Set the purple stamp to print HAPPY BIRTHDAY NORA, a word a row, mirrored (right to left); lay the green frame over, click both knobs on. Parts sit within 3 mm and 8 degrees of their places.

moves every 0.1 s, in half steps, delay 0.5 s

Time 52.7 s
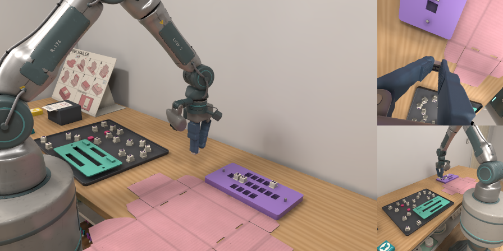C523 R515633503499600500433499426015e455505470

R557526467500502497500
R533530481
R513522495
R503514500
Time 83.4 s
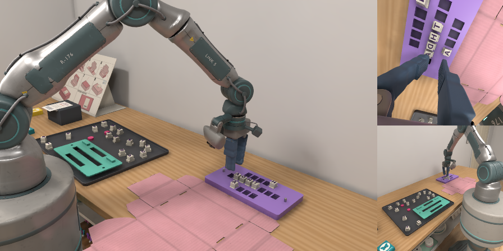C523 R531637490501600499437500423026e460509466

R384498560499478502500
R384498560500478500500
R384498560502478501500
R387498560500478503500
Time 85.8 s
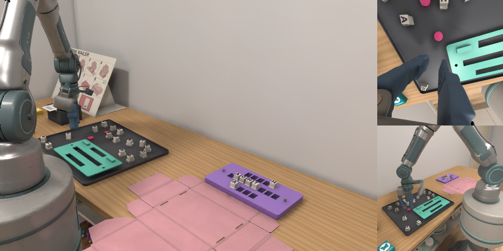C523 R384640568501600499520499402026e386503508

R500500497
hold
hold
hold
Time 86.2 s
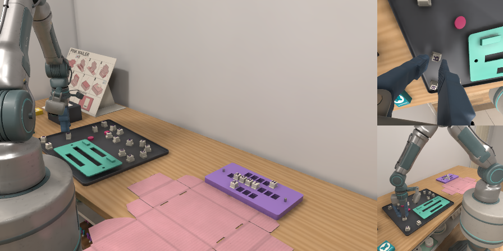C523 R377645572500600499524499403026e383507512

hold
hold
R502498497
hold
R501498496
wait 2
R498506499
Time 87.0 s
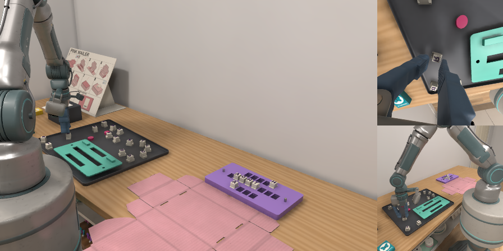C523 R377646572500600499524500403026e383507512

R497516500
R497518500
R498514499
R501510496
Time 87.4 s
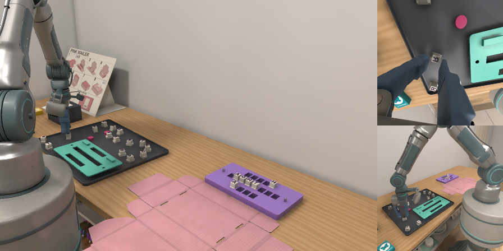C523 R378646572500600500524500403026e383507512

R500506497
hold
hold
R501498498501500498474
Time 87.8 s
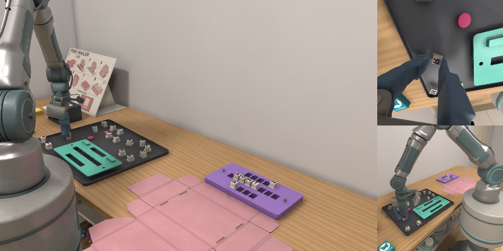C523 R377650572500600499524499403026e383510514

hold
R500498497
hold
hold
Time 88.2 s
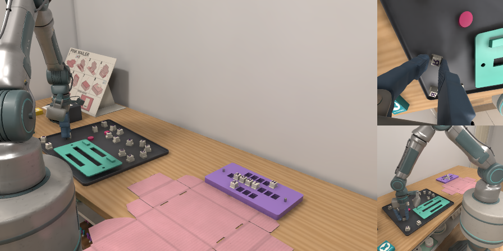C523 R377651572500600499524499403026e383510515

hold
R500482497
R502464497
R510440492502508501500
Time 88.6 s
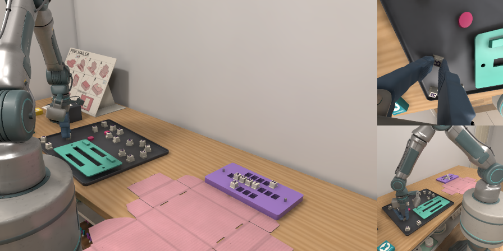C523 R377651572501600500524500403015e383510515

R524430483499516502500
R557434467499530502500
R588450452498542499500
R605468444500550500500
R609482442498556499500
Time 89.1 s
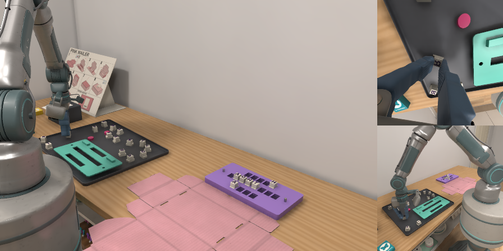C523 R378647572500600500523500403015e384506511

R607492441498560499500
R605496442500562497500
R603496443500566497500
R602498445498568499500
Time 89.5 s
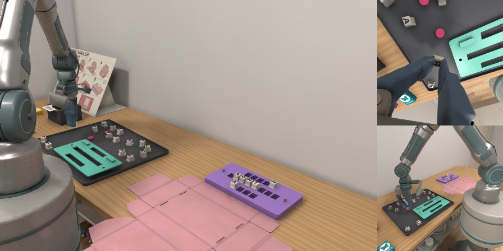C523 R392634564499600500498500400015e393497501

R600498448498568499500
R597498449500568497500
R594498449500568497500
R593498448500568497500
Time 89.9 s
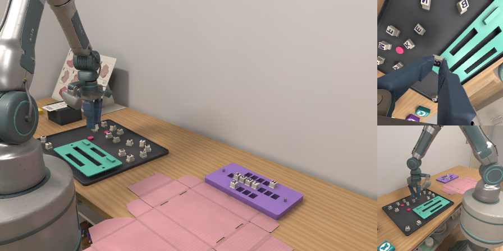C523 R415633552499600501454500411015e404493494

R592500450498570499500
R591498451498570499500
R591498454498570499500
R591498454500570497500
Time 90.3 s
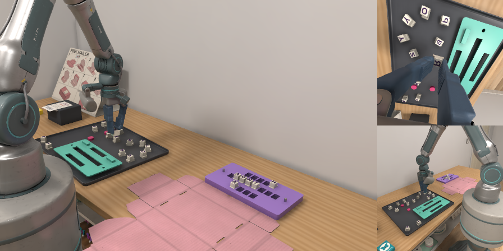C523 R437633541499600501417500445015e415492488

R589500453500570497500
R589500453498570499500
R589498453498570499500
R589498453498570499500
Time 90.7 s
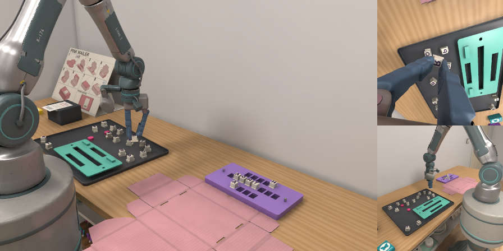C523 R457633531499600501400499493015e424492483

R589498453498568499500
R591498451500568497500
R593498451498570496500
R593498451498568499500
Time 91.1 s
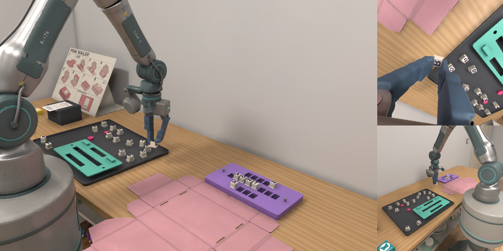C523 R476633521499600501410499545015e434495478

R595500452498568499500
R596498450498568499500
R597498449500566497500
R601498446500564497500
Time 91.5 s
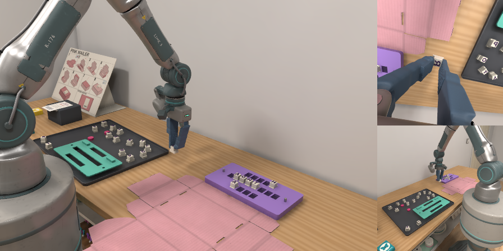C523 R496633511500600501445499583015e444498474

R604498446498564499500
R605498444498562499500
R607502445500558497500
R607506445500554497500
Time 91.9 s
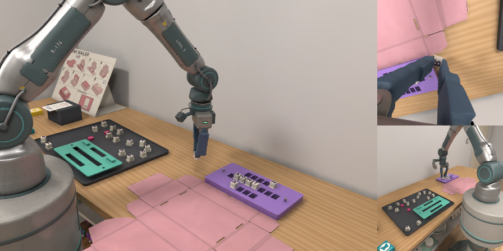C523 R517633500500600500493500600015e455505469

R597514449498546499500
R585522455498538499500
R558528470500526497500
R533528484500516497500
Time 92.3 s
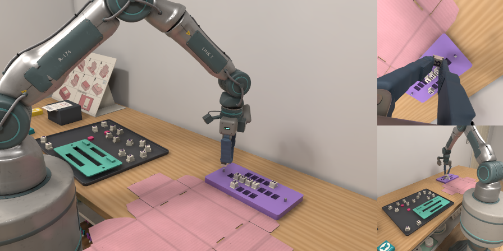C523 R540633488500600500539500592015e467515463

R512520496500508497500
R502512501
R497504500
hold
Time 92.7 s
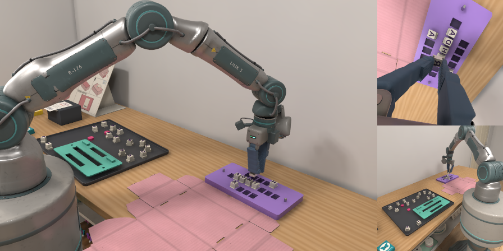C523 R560637477499600499567501574015e478530458

R497498500
hold
hold
hold
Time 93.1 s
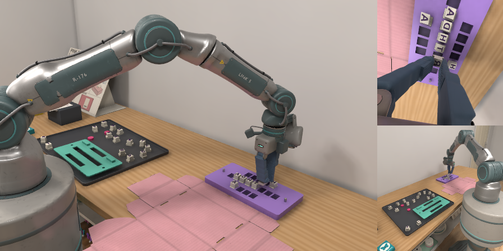C523 R563642476500600499571500570015e480533458

hold
hold
R493496503
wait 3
R498510499
R498520499
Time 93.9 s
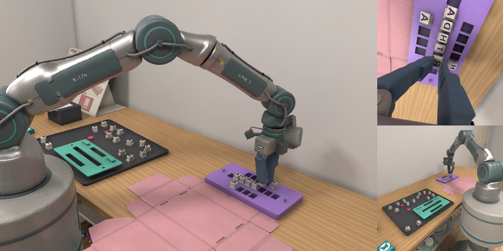C523 R563642476500600499571500571015e480533458

R500522500498500499500
R499514502
R496512502
R496510499
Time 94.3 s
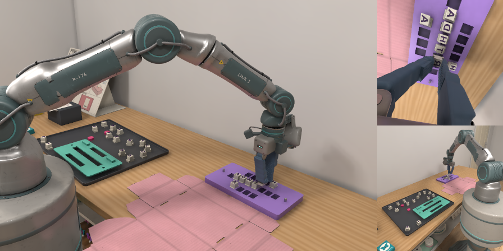C523 R563642476500600499571500571015e480534459

R498510499
R498514499
hold
hold
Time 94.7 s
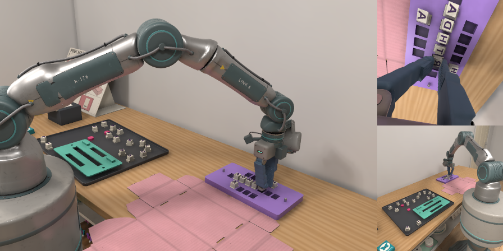C523 R563647477500600499571501571015e481536459

R497506500
R497498500
R497494500
R497490500
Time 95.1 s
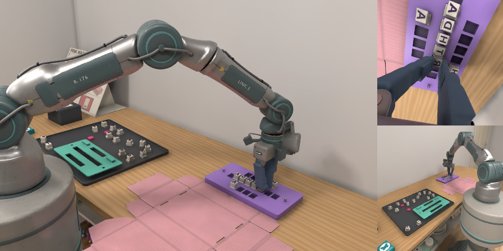C523 R563647476501600499571500571015e482537459

R496488499
hold
hold
hold
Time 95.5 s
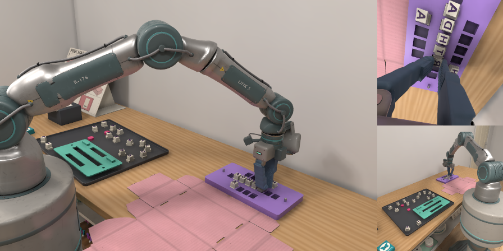C523 R563647477500600499571501571015e481536459

R497498498
R497500498
R497502498
R497504500
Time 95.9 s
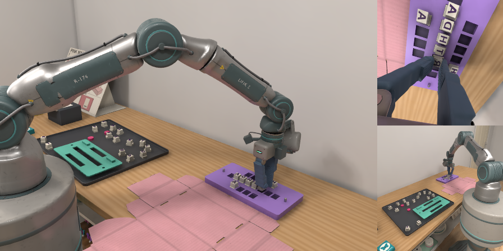C523 R563646476501600499571501571015e481535459

R497504500
R497506500
R497506500
R497504500
hold
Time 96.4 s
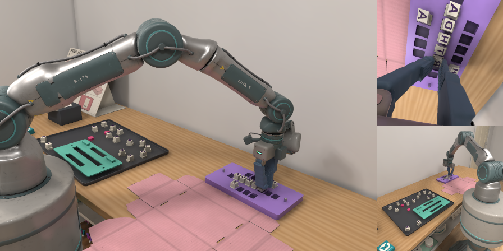C523 R563647476500600499571501571015e481536459

hold
R497498500500500500510
R497498500500500500507
hold
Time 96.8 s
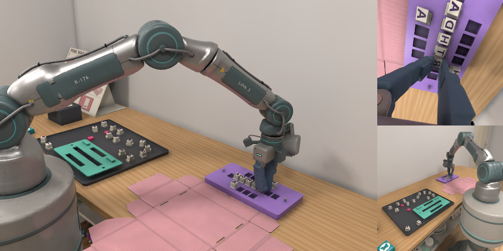C523 R563649476500600499571501571015e482537459

hold
hold
hold
R499494502
R499490502
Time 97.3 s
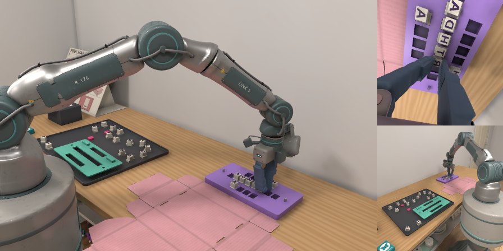C523 R563649476500600499571501571023e482537459

R499478502
R495466504500500500503
R478456514500498500500
R455452529500494500500
R427458551500488500500
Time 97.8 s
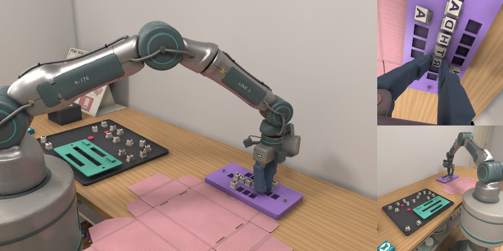C523 R563649476500600499571501571022e482537459

R405472570500484500500
R396484578500482500500
R394490577500480500500
R394496577500478503500
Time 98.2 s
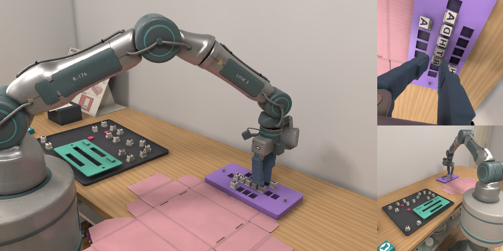C523 R559641480500600499569500572025e477529460

R394496577500478503500
R394498577502476501500
R394498577502474501500
R394498577502474501500
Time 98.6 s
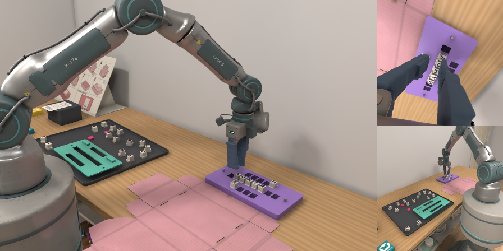C523 R538637495501600499559500581025e465515468

R394496577499472502500
R394498577499472502500
R394498577502472501500
R394498577502472501500
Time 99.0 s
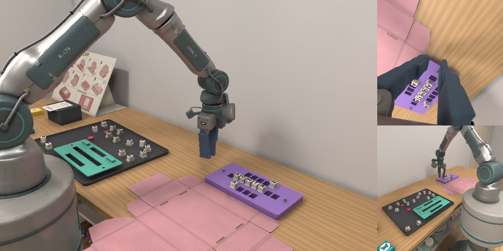C523 R516637512501600499544500590025e454508477

R397496577502470501500
R397498577500470503500
R397498577500472503500
R396498578500472503500
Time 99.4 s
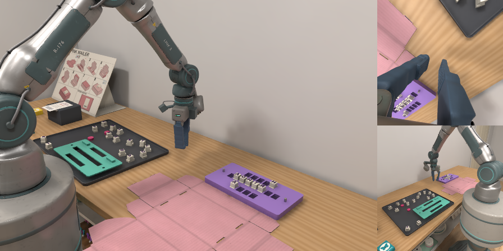C523 R493637529501600499524501597025e442503485

R397498577503472502500
R397498577503472502500
R397498577502472501500
R397498577500474503500
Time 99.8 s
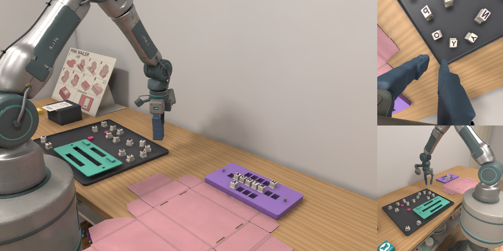C523 R470637546501600499502501600025e431502494

R397498577500476503500
R397498577502476501500
R397498577502478501500
R398502575500480503500
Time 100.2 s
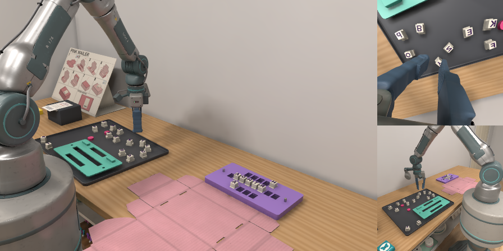C523 R448637563501600500481501598025e419504503

R400506576502480501500
R407514569502484501500
R421520557502488501500
R446528538503492502500
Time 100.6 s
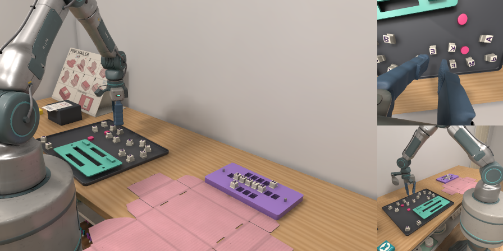C523 R425637580501600499464501593025e408508511

R471530521503494502500
R489522509
R496512502
R500504497
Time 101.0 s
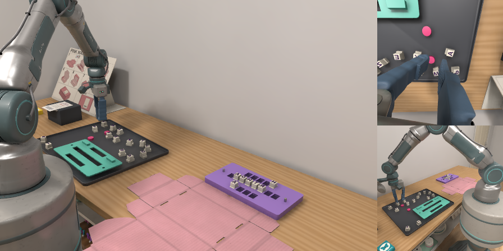C523 R405640595501600499453501588025e398517520

hold
R501498498500500500500
hold
hold
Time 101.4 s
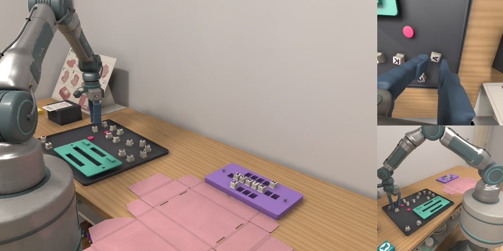C523 R401646598500600500450500587025e396521523

hold
hold
hold
R502496494
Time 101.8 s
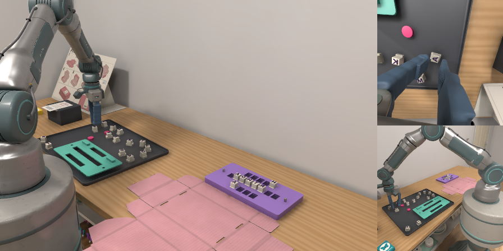C523 R401646598500600500450500587025e396522524

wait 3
R501508496500498500500
R501518496
R501520496500498500500
R500516497
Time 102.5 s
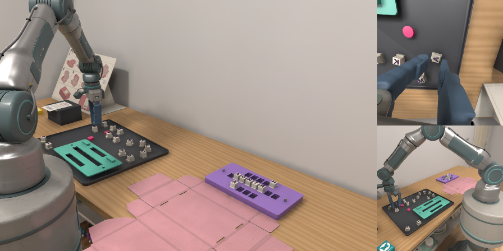C523 R402646598500600500450500587025e396521523

R500510497
R500504497
R500500497
R500500497
